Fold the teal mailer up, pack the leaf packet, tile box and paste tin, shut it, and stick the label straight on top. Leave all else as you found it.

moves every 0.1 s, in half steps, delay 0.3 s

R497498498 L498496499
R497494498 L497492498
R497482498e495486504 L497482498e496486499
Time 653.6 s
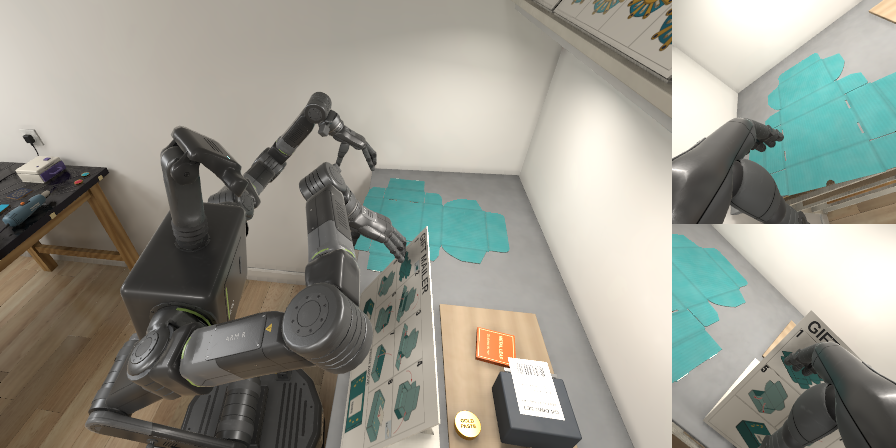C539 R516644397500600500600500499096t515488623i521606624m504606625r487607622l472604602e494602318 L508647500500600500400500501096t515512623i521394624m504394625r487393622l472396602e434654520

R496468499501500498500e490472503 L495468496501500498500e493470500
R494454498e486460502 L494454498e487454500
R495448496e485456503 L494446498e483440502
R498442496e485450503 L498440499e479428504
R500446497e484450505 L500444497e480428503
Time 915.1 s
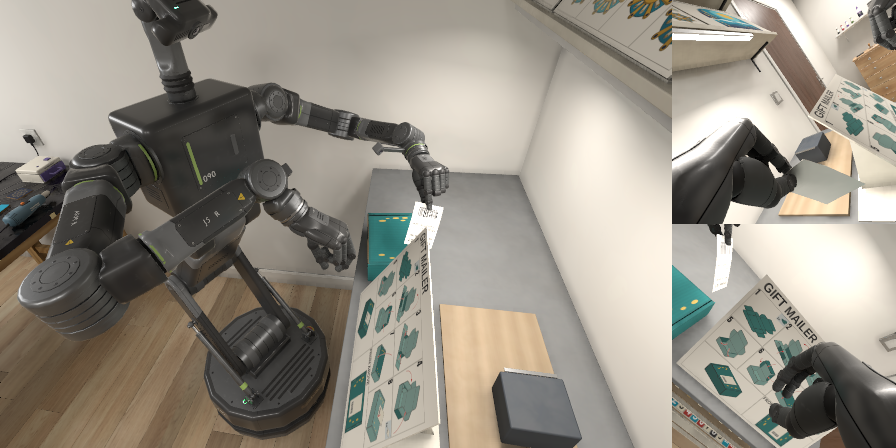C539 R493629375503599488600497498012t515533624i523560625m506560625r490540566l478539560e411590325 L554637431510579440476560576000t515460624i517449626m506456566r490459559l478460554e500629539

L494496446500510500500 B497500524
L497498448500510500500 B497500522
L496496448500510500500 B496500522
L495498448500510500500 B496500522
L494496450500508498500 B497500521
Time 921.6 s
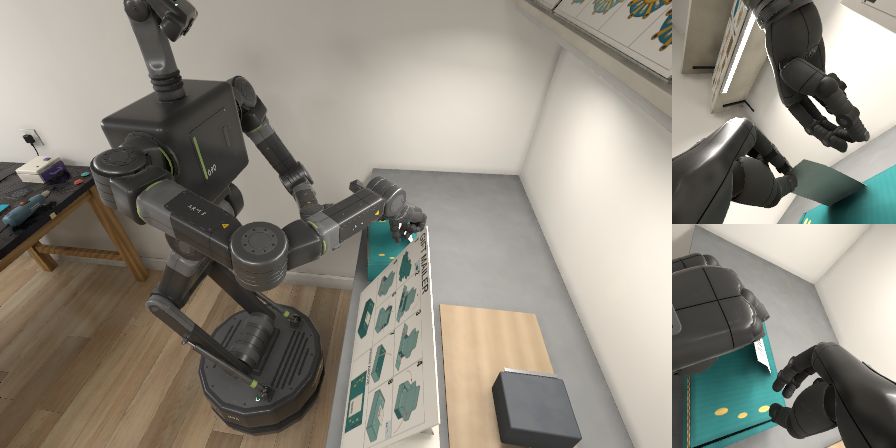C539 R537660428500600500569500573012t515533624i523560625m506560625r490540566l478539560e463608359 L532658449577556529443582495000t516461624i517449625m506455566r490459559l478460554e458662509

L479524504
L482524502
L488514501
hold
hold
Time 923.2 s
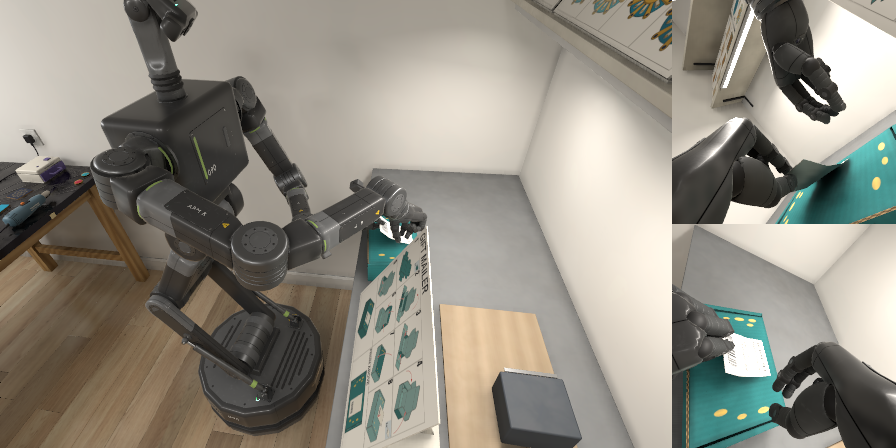C539 R538660428500600500569500573012t515533624i523560625m506560625r490540566l478539560e463607360 L525666450577556529442581495000t516461624i517449625m506455566r490459559l478460554e452665511

R523522571500470500500 L496512504
R523522569500472500500 L496512504
R516526558500478500500 L496512504
R509530545500486500500 L494510501
R501534532 L494508499
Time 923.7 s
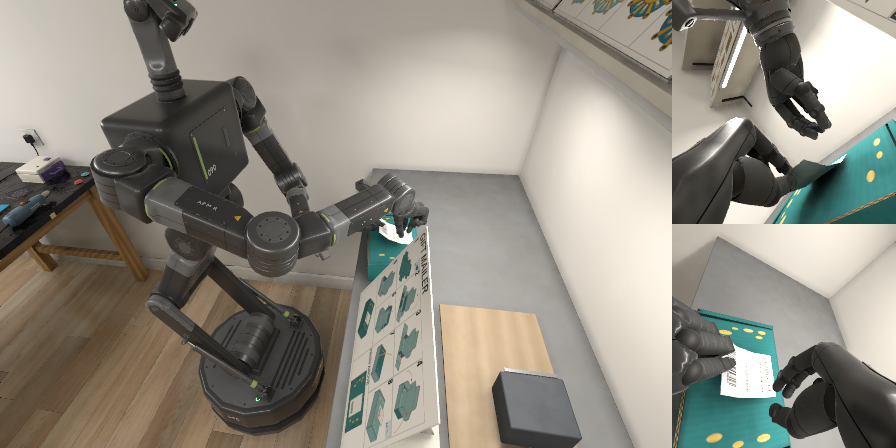C539 R541664439500600500556500583012t515533624i523560625m506560625r490540566l478539560e466610369 L525668450577556529442581496000t516461625i517449625m506456567r490459559l478460554e453665512

R499530524500498498500 L496508498
R497522514 L496508498
R498514504 L496508500
R498510498
R498510498
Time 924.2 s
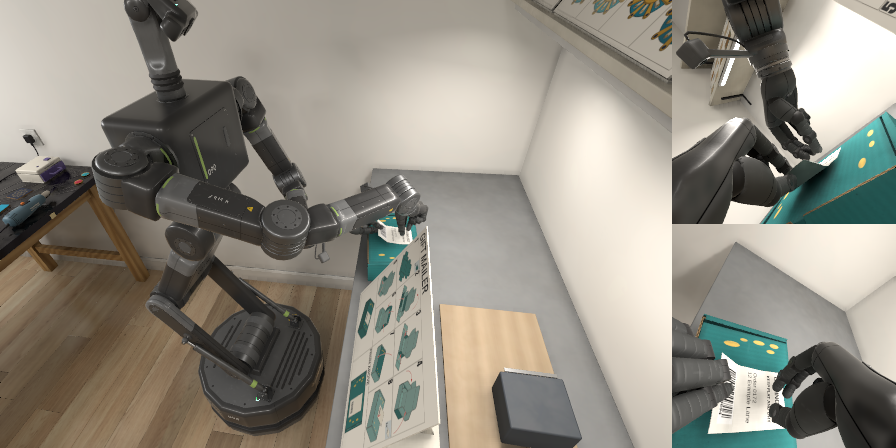C539 R543672448500600500549500587012t515533624i523560625m506560625r490540566l478539560e469614384 L524671450577557529442581496000t515461625i517449626m506456567r490459559l478460554e451665512

R498510500e502498502
R498510500e502498502
R498508498e500502504
R498508500
hold
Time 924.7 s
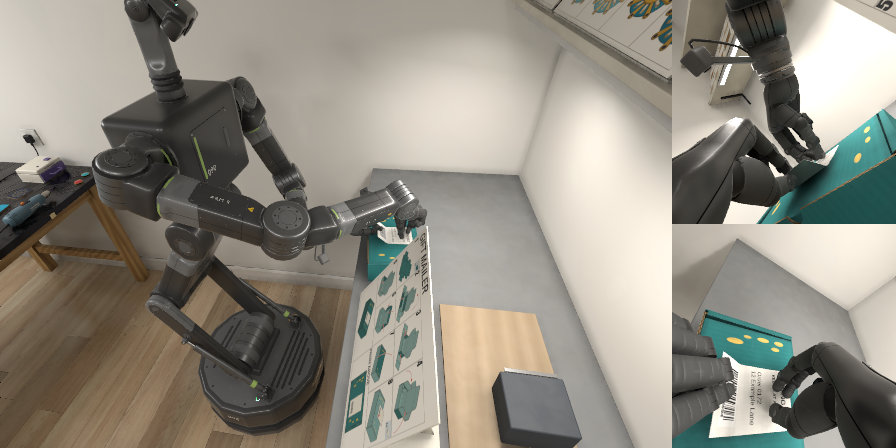C539 R543675449500600500549500587012t515533624i523560625m506560625r490540566l478539560e469615385 L524672450577557529442581496000t515460625i517449626m506456567r490459559l478460554e451665512

hold
hold
R498508498 L500496498t501496499i501503499
R498510498 L502494498t500499500i500501500
R498512498i501501501 L504492500t500501500i500499500
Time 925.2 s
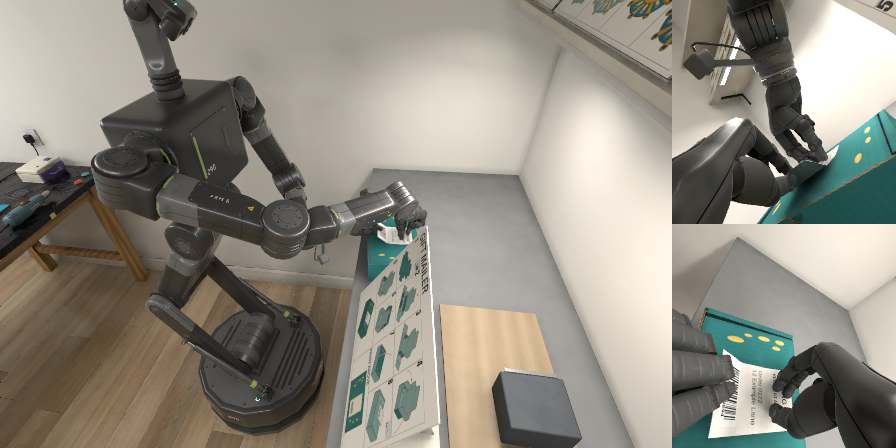C539 R543676449500600500549500587013t515533624i523560625m506560625r490540566l478539560e469615386 L524672450577556529442581496000t515460625i517449626m506456567r490459559l478460554e451665512

Rm500501501 L504492500t500502500
R496514500t499501500 L504494500t500502500i499498500
R496514500 L504494500t500502500i499496501
L504494500t500505499i498489500m500500501r500500501l500500501
L504494500t500511499i498483500m500500504r500501504l501501502
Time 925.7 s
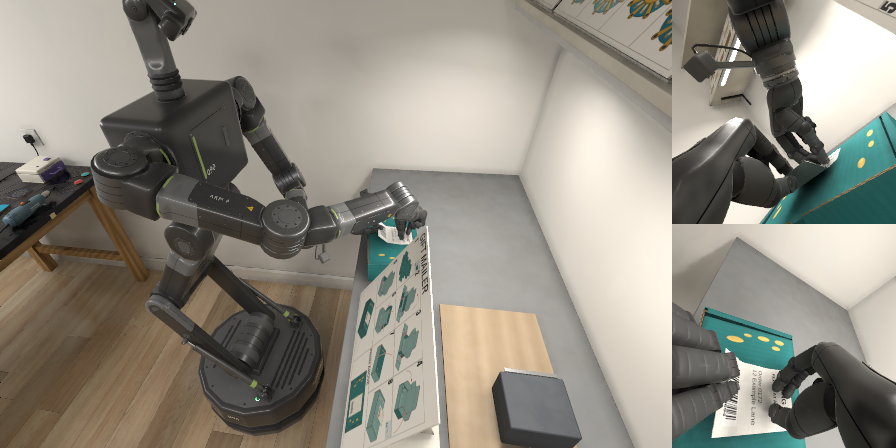C539 R543676449500600500549500587012t516532624i524560625m506560625r490540566l478539560e469615386 L525670450577556529442581496000t515463625i517450625m506456567r490459559l478460554e451665512

Ri500502500 L500496500t501515499i499485499m500500505r500501505l501502503
Rt498501500 L494496501t500514499i499491500m500500505r500501504
Ri500503500 L490498501t501509499m500500502l500500502
Rt498502500 L486498499m500500502r500500502l500500502
Rm500502501 L488500499t500496501
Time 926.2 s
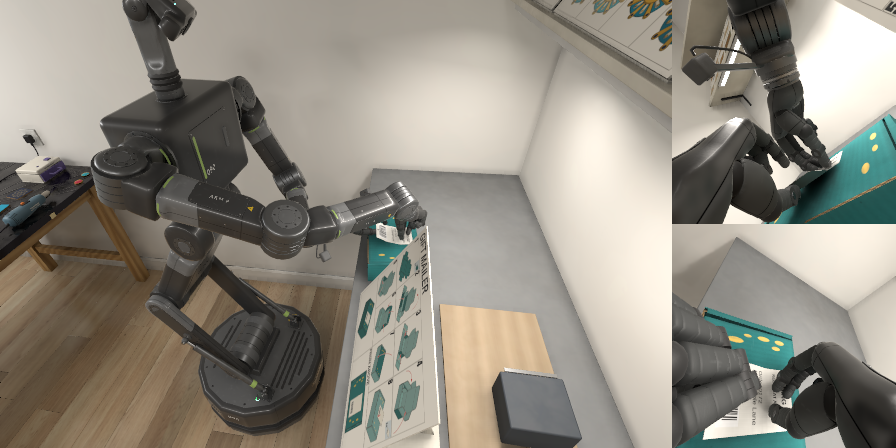C539 R543676449501600500549500587012t515532624i524560625m506560625r490540566l478539560e469616386 L525669450577556529442582496016t515476624i515434625m507456572r490460563l479461556e452665512

Ri500500501 L490500499t499493501l500500502
R498514498i500499500m501502501 L492500501
L490498501
Ri500499500 L484500502
Ri500499500 L478500502
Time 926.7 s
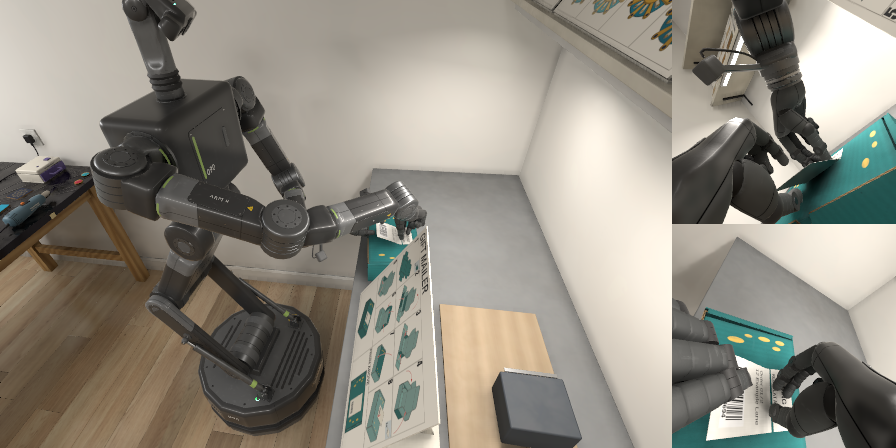C539 R543676449500600500549500587013t515533625i524562626m506561625r490540566l478539560e469615386 L522669450577556529442582496018t515477624i515432625m507457574r490460566l479462559e451665512

L476500501
L476498501
Rm500501501 L484498500
Rt498502499 Le504500504
Ri500499500
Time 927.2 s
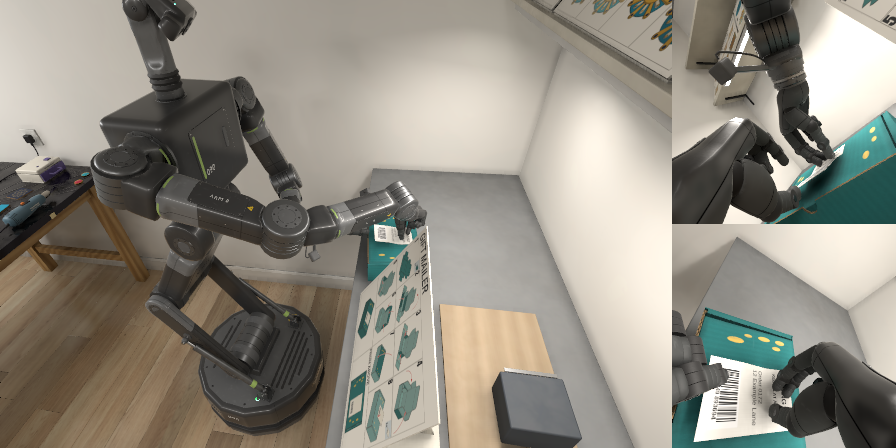C539 R543676449500600500549500587013t515533625i524561626m507561625r490540566l478539560e469615386 L517669451577556529442582496016t515475624i515432625m507457574r490460566l479461560e448666513

L502500500
Rm500502501
hold
Rm499503502
Rt500501500 L502502498
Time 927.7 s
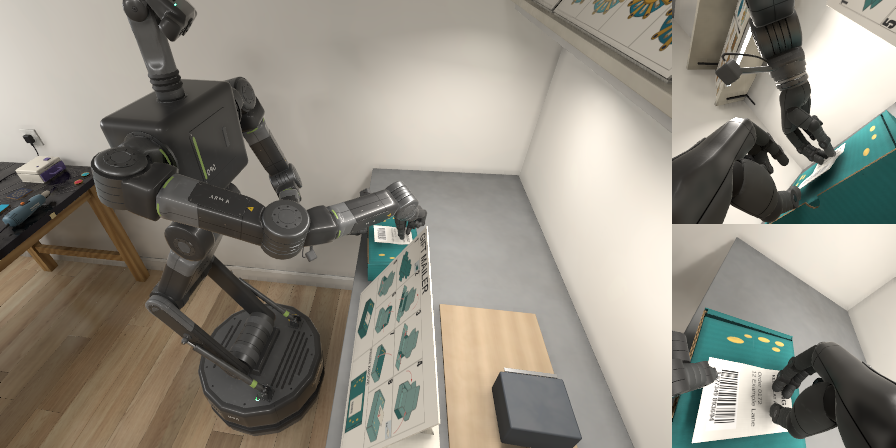C539 R543676449501600500549499587012t514533624i524560625m507560625r490540566l478539560e469616386 L516669451577556529442582496016t515475624i515432625m507457574r490460566l479461560e448666514

hold
hold
Ri500501500m500503502
hold
Rt501500500i501501500
Rm501504502 L503496512494504503500
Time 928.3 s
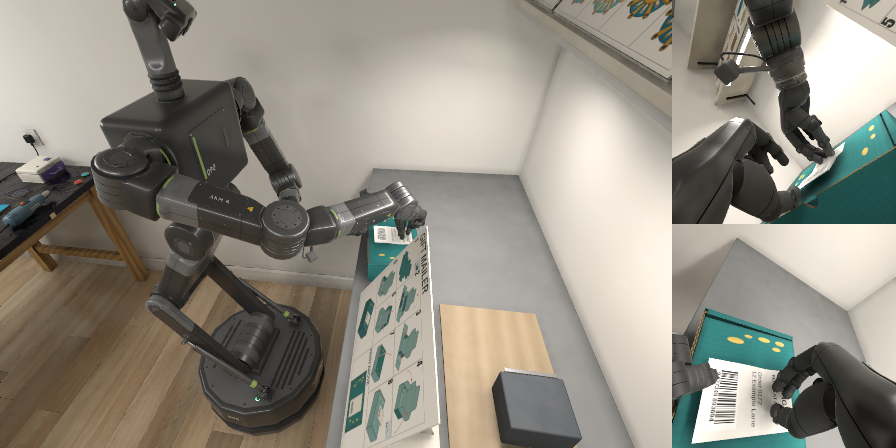C539 R543676449501600500549499587011t514534624i523560625m506560625r490540566l478539560e469616386 L516670451577556529442582496016t515475624i515432625m507457574r490460566l479461560e448666513

Rt502500500 L502492538483512506500
Ri500501500 L506490557479514510500
L515490562480512514500
L524494555484506516500
L533498546490502517500e513480546
L536504540496498518500e519482532
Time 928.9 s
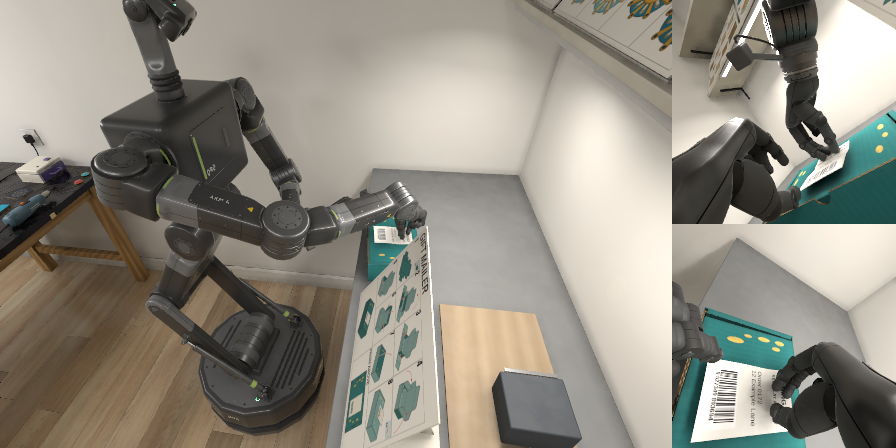C539 R543676449501600500549499587012t514534624i524560625m506560625r490540566l478539560e469616386 L517669457577562519439579492016t515475624i515432625m507457574r490460566l479461560e447665523

Rm500505502 L540504540498496518500e519482526
Rt502499501i499500501 L535508534499496514500
L528514521499498508500
L517518512500498504500
L508514503
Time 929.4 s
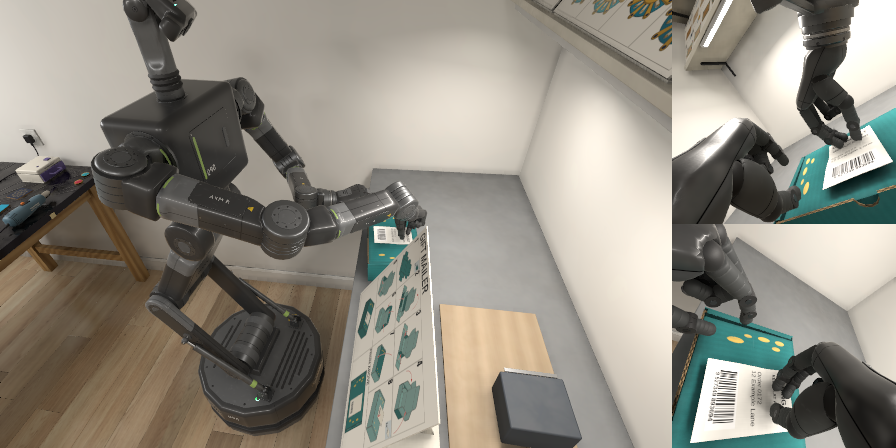C539 R543676449501600500549499587012t514534624i524561625m506560625r490540566l478539560e469616386 L524670469566574512427568487016t515475624i515432625m507457574r490460566l479461560e450660535

R498512496t503499500i500501500 L502512498
R498508496 L500508496
R501506490500506502500 L500506498
R502506480500514502500 Lt501501501
R503506470500522500500t499500500 L500504500
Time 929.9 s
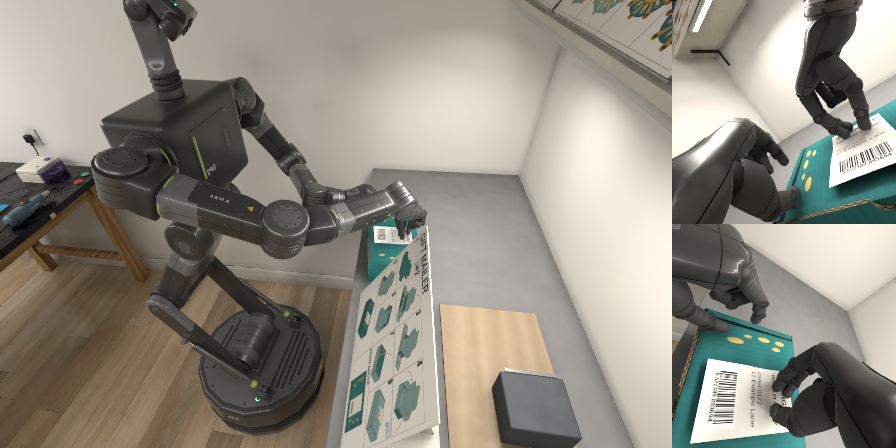C539 R543676449501600500549499587012t514533625i523560626m506561625r490540566l478539560e469616386 L528673472563576512425565485015t515474624i515432625m507457574r490460566l479461560e450659536

R504508464498526500500t498500500m500501502 Lt501503501
R493508471498524502500m500500501
R476508483498520502500 Lt500505501
R461510492500516502500m500499501 Lt500506501
R452510499500516502500m500498501e489494457
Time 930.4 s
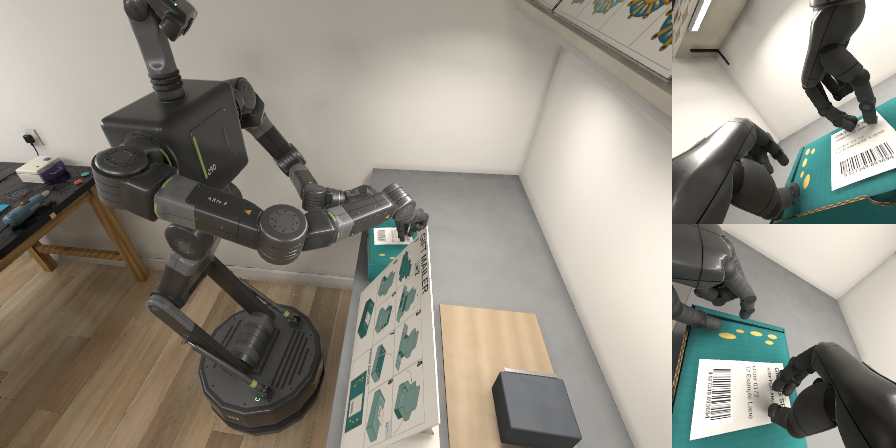C539 R544675446501600501559499581015t516533625i523561626m507564626r490540566l478539560e468616381 L528674472563576512425564485012t515471624i515432625m507457574r490460566l479461560e450659536

R450508501500516502500m500498501 Lt500507502
R450508501500516504500m500499500 Lt501507502
R450508501500516504500 Lt501508502
R452508501500516502500 Lt501508501
R461506506500512502500 Lt501509501
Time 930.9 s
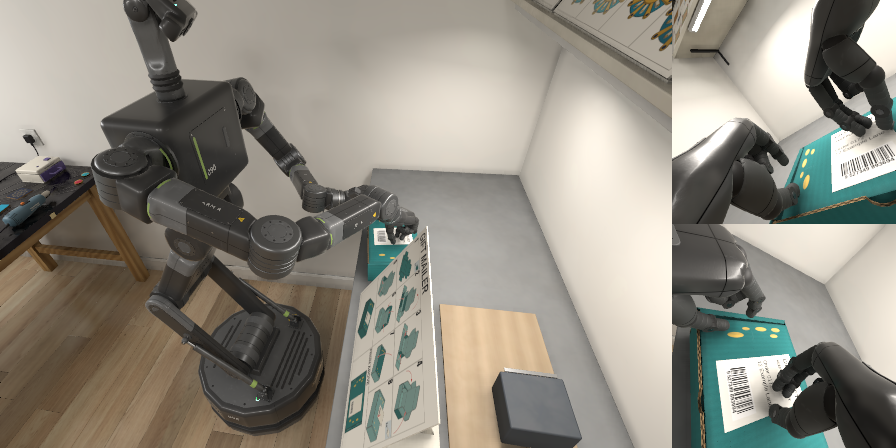C539 R536676444502600500571499571014t515532625i523561626m506561626r490540566l478539560e466614371 L528674472563576512425565485012t515471624i515432625m507457574r490460566l479461560e450659536

R478506518i500499500
R491506525 Lt501509501
R497506532t500501500i501500500 Lt501510501
R498504534i501501500
R501504532i501502500m501503501 Lt501510501
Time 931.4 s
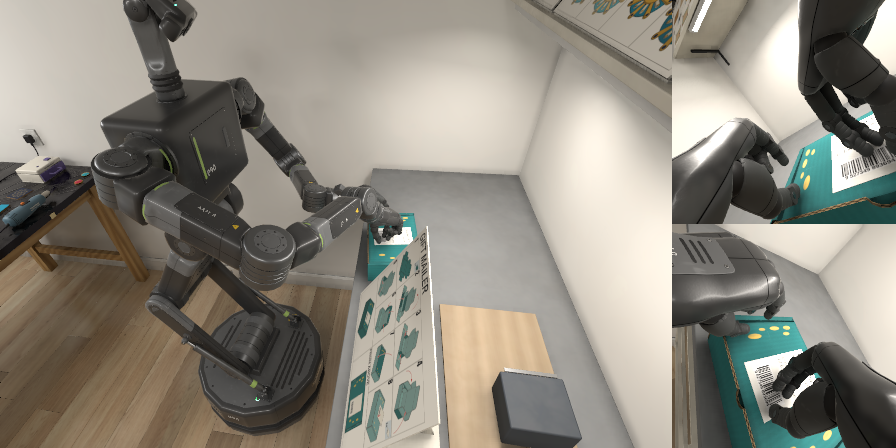C539 R527676446501600500578499563013t515532625i523560626m506560625r490540566l478539560e464615366 L528673472563576512425565485013t515472624i515432625m507457574r490460566l479461560e450659536

R509504525 Lt501510501
R525504511t501501500i500502500 Lt501511502
R538504500t502501499m500504501
R545504495t501502499
R547504495e511492529 Lt501511501
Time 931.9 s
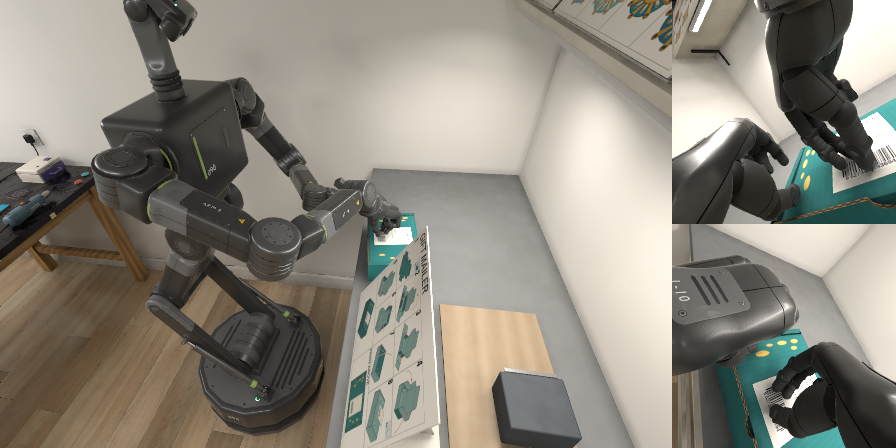C539 R527676453500600500578500563012t514532625i524560625m507559625r490540566l478539560e466616373 L528673472564576512425565485014t515473624i515432625m507457574r490460566l479461560e450659536

R547504495i500501501 Lt501512501
R547504493t499503499i500501500m500500501l500500499
R545504493t500509497i499498499m500497499r500500497l500500497
R535500494t501513496i499496499m499495498l501500497 Lt500512502
R519490496r500500497l501501497
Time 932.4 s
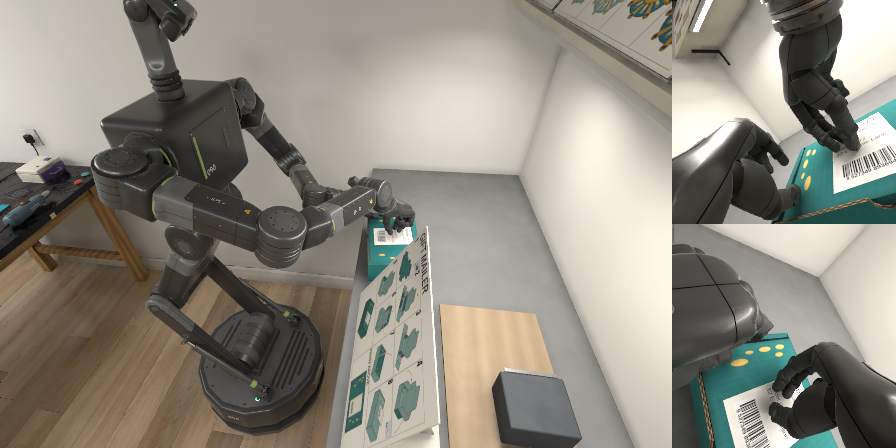C539 R538676454500600500578500563011t516534624i524559625m506560624r490540566l478539560e468614380 L528673472564576512425565485014t515473624i515432625m507457574r490460566l479461560e450659536

R506482497t499491503i501505502m500504502r500500502l500500502
R500476498i501505502r500500502l500500502 Lt500512501
R498482498r500500502
Rr500500501l501500501 Lt500513501
R500496498m500501500r500500501
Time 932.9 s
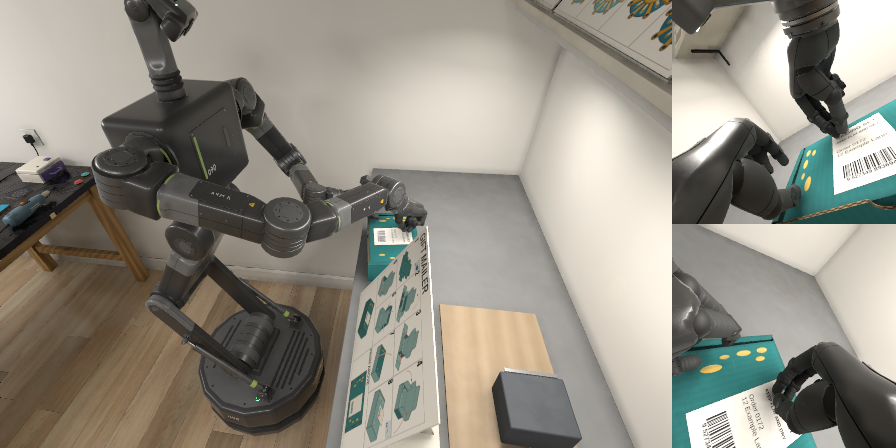C539 R545675453500600500578500563000t516543621i523557624m506556623r490540563l479540557e470613385 L528673472564576512425565485014t515473624i515432625m507457574r490460566l479461560e450659536

Rl500500501
hold
hold
hold
R498498498
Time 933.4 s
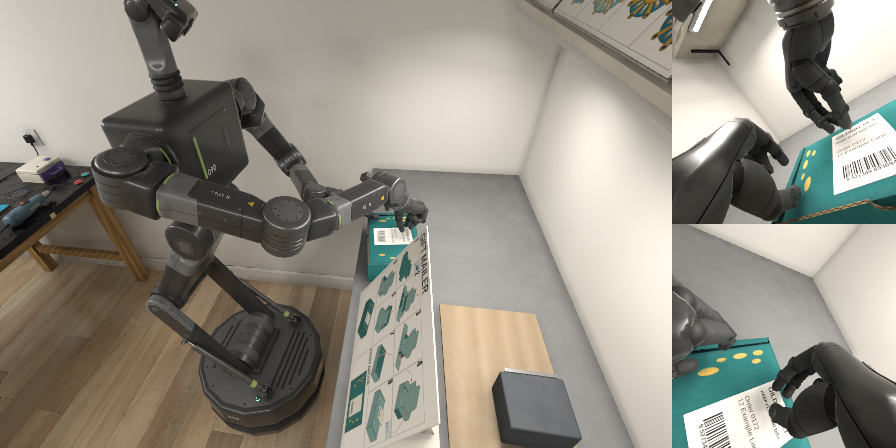C539 R545672453500600500578500563013t515533624i524561626m506561625r490540566l479539560e470612385 L528673472564576512425565485015t515474624i515432625m507457574r490460566l479461560e450659536

R498498496
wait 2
Lt501513502
hold
R498494498t500497500i500502500m500503500 L496502498t501517501i500497500
R497468492t500492500i500508500m500508500 L494482503t501524500i500491500
R492438483500502498500t500487500i500513500m500513500 L491456513500502502500t501532498i500487500
R480426462502504496500t500484500i500516500m500516500e495462437 L484440535500506502500t500534496i500484500e507470549
R468432440505506494500t500482500i500517500m500517500e483466414 L480432556502512504500t499519497i500483500
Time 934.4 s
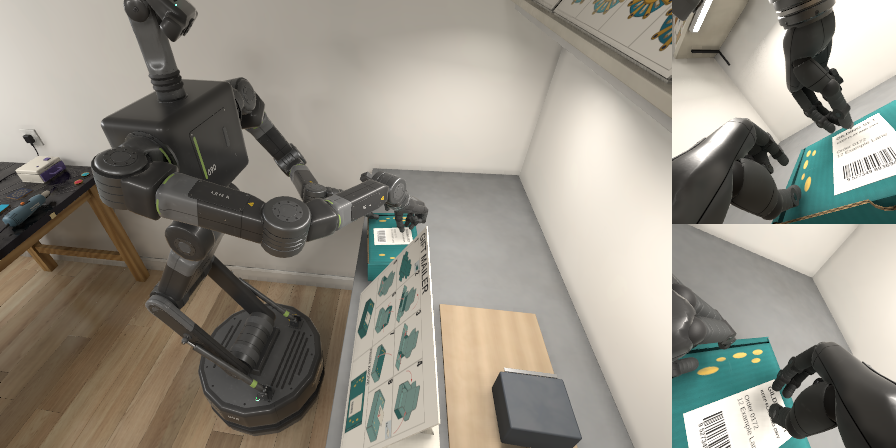C539 R545672453500600500578500563014t515532624i524561626m506561625r490540566l478539560e470612384 L528673472564576512425565485015t515474625i515431625m507457574r490460566l479461560e450659536

R462440425505508494500t500482500i500517500m500517500e470474402 L478434574501514506500t499504500i500483500
R458446421507510493500t500482500i500517500m500517500e462480401 L477436582499516506500t499500501i500484498
R457446417507510493500t500483499i500517499m500517500 L477438586499518506500t500501501i501489498
R457448417505510492500t500485498m500515500 L478444578499518506500
R457448417505510492500i500508499 L485462551
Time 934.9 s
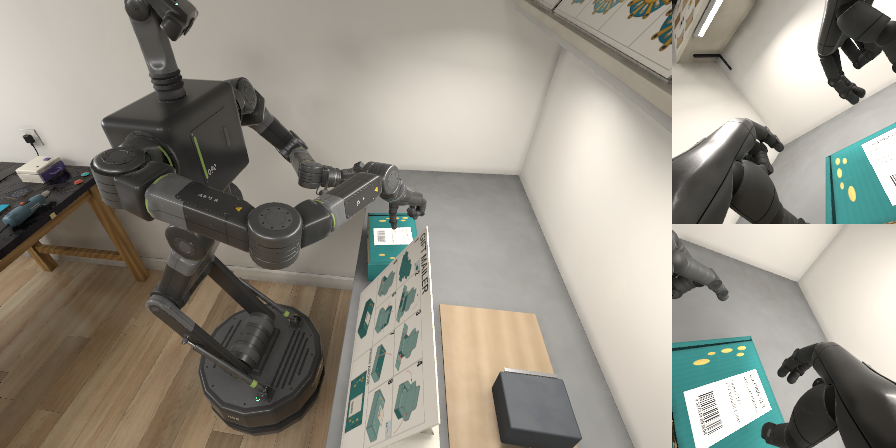C539 R540657442504600502580496559062t515508625i524586626m506586625r490540566l478539560e467605367 L525660483562578508422562491066t515512622i515405626m507456574r490460566l479461560e451650551

R460452423505510492500 L492484517
R474468447504506496500
Ri500501500
R498498498
hold
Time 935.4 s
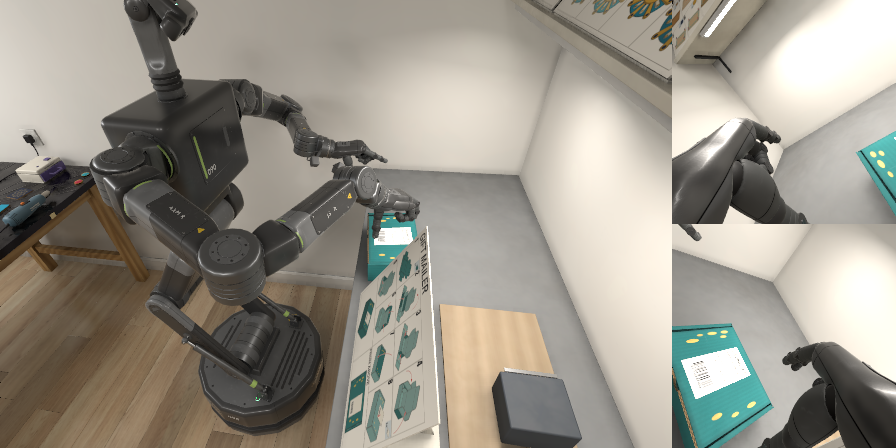C539 R530644422512599506585487551096t515488623i524605624m506606625r490540566l478539560e454601345 L520649498559581500419559499072t516512623i516394624m507456574r490460566l479461560e447627573

hold
hold
hold
L496496496
L496496498
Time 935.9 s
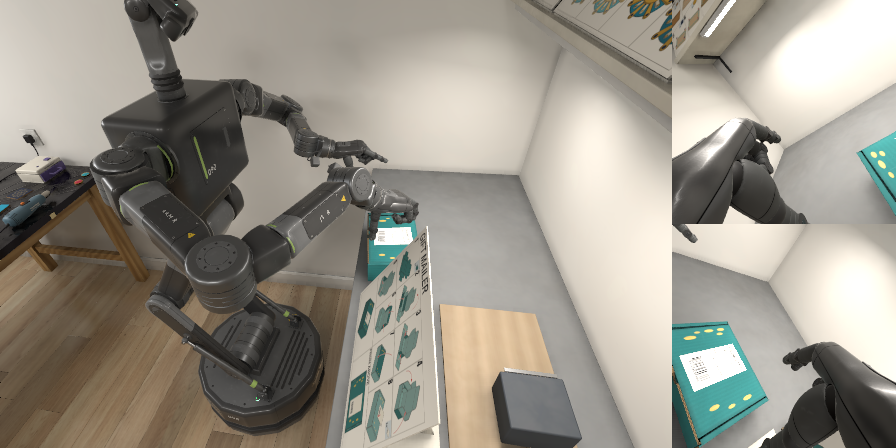C539 R529643419512599507585486551096t515488623i524606624m506606625r490540566l478539560e452600342 L521649498559581501419559499072t516513623i516394624m507456574r490460566l479461560e447628573

L496496498
hold
hold
hold
hold
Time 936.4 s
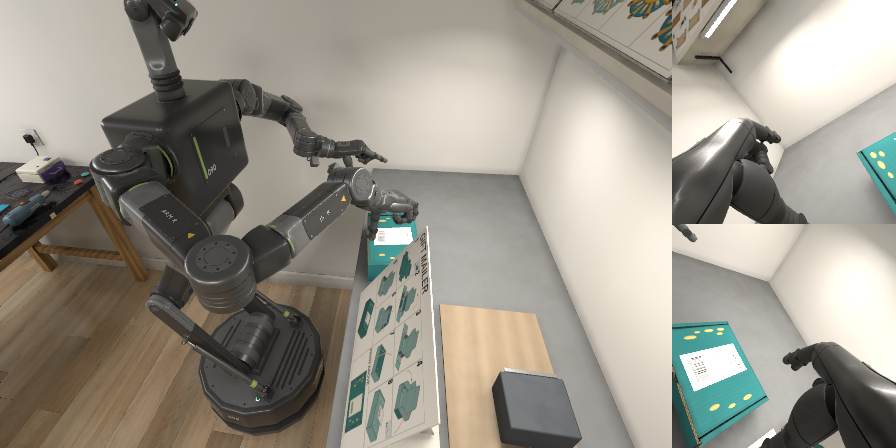C539 R529643419512599507585486551096t515488623i524606624m506606625r490540566l478539560e452600342 L520649498559581501419559499072t516513623i516394624m507456574r490460566l479461560e447628572

hold
hold
hold
hold
hold
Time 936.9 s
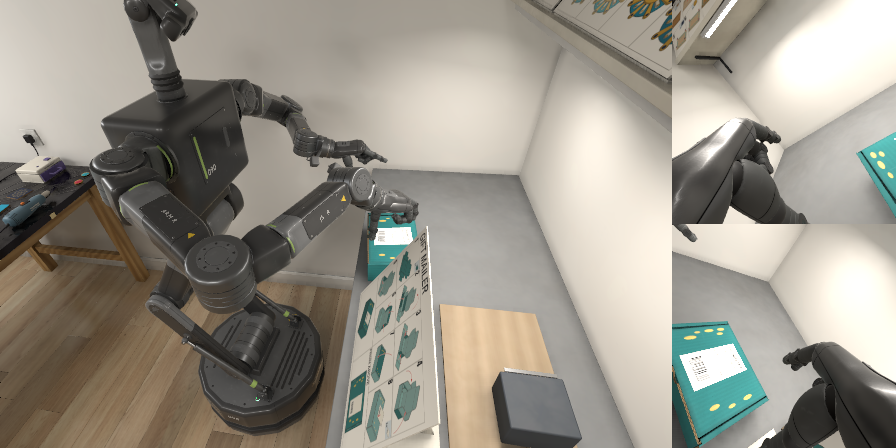C539 R529643419512599507585486551096t515488623i524606624m506606625r490540566l478539560e452600343 L520649498559581501419559499072t516513623i516394624m507456574r490460566l479461560e447628572

hold
hold
hold
hold
hold
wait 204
done
